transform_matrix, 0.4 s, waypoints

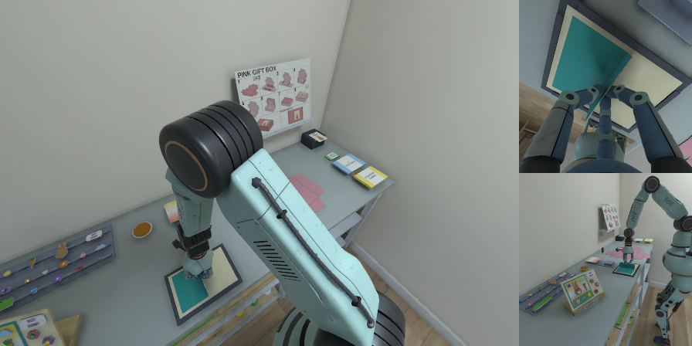R 364 192 49, 0 14 -99, -1 -99 -14, 2, tips 0 -11 148, 6 4 146, -8 4 146. Base. Camera 38 163 769, 60 -41 -68, -56 -83 0
matrix: 1.000 -0.015 -0.002 0.364 -0.014 -0.990 0.140 0.192 -0.004 -0.140 -0.990 0.049; gripper: 0.002; thumb: 0.000 -0.011 0.148; index: 0.006 0.004 0.146; middle: -0.008 0.004 0.146
base: 0.000 0.000 0.000

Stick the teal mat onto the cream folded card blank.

matrix: 1.000 -0.015 -0.002 0.363 -0.015 -0.991 0.134 0.191 -0.004 -0.134 -0.991 0.048; gripper: 0.003; thumb: 0.000 -0.017 0.148; index: 0.005 0.003 0.146; middle: -0.006 0.003 0.145
